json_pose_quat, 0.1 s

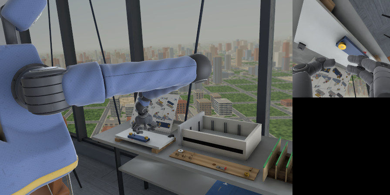R 788 156 110, 41 42 -81, -76 65 -4, 30, tips 0 -27 158, 15 25 160, -15 25 160. Base. Camera -165 -959 684, 64 73 -23, 74 -67 -8
{"arm": {"position": [0.788, 0.156, 0.110], "rotation": [0.289, -0.401, 0.862, 0.111], "gripper": 0.030, "thumb": [0.000, -0.027, 0.158], "index": [0.015, 0.025, 0.160], "middle": [-0.015, 0.025, 0.160]}, "base": [0.000, 0.000, 0.000]}

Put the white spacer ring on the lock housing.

{"arm": {"position": [0.801, 0.103, 0.110], "rotation": [0.337, -0.226, 0.894, 0.189], "index": [0.015, 0.026, 0.160], "middle": [-0.015, 0.025, 0.159]}, "base": [0.000, 0.000, -0.002]}
